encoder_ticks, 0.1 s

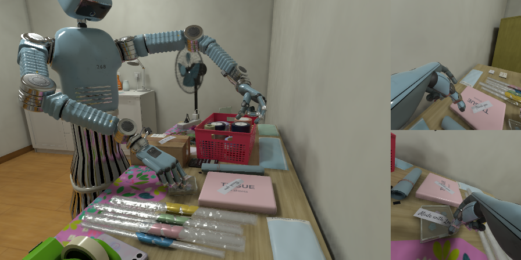R joints 68 19 -90 69 22 -30 87, 574 140 42, -13 20 -97, 90 43 -3, 14, tips 17 62 127, 16 115 127, 7 70 82, -9 63 71, -20 61 63. L joints 86 81 -125 67 36 30 113, 620 432 241, 6 -57 -82, -100 -9 -1, 37, tips 16 -46 128, 16 -132 127, 6 -68 82, -9 -63 71, -21 -61 63. Torso joints 407. Camera 1232 -193 454, -81 52 -29, 54 84 -1
2819,2266,1020,2835,2295,1706,3035,14,17,62,127,16,115,127,7,70,82,-9,63,71,-20,61,63,3022,2975,629,2810,2459,2389,3332,37,16,-46,128,16,-132,127,6,-68,82,-9,-63,71,-21,-61,63,407

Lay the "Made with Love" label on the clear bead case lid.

2811,2272,1039,2856,2249,1683,3045,12,16,63,127,16,115,128,7,69,82,-9,63,71,-20,61,63,3022,2975,629,2810,2460,2389,3331,38,16,-46,128,16,-132,127,7,-68,81,-10,-63,71,-20,-61,63,407
